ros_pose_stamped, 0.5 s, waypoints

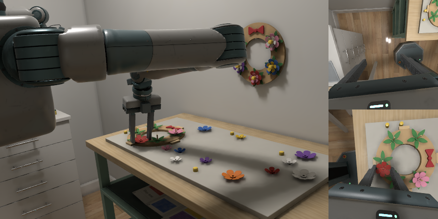R 465 1 41, 3 25 -97, 95 -30 -5, 54. L 353 475 274, 0 0 -100, 0 -100 0, 128. Base. Camera -174 -881 401, 64 73 -23, 74 -67 -9
right_pose: {position: {x: 0.4650, y: 0.0012, z: 0.0406}, orientation: {x: -0.803, y: -0.583, z: -0.084, w: 0.093}}
right_gripper: {position: 0.0537}
left_pose: {position: {x: 0.3527, y: 0.4748, z: 0.2737}, orientation: {x: 1.000, y: 0.000, z: -0.001, w: 0.001}}
left_gripper: {position: 0.1280}
base: {forward: 0.0000, left: 0.0000, turn_left: 0.000}

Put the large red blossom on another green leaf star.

right_pose: {position: {x: 0.4650, y: 0.0013, z: 0.0468}, orientation: {x: -0.803, y: -0.583, z: -0.084, w: 0.093}}
right_gripper: {position: 0.0485}
left_pose: {position: {x: 0.3528, y: 0.4749, z: 0.2736}, orientation: {x: 1.000, y: 0.000, z: -0.001, w: 0.001}}
base: {forward: 0.0000, left: 0.0002, turn_left: 0.000}
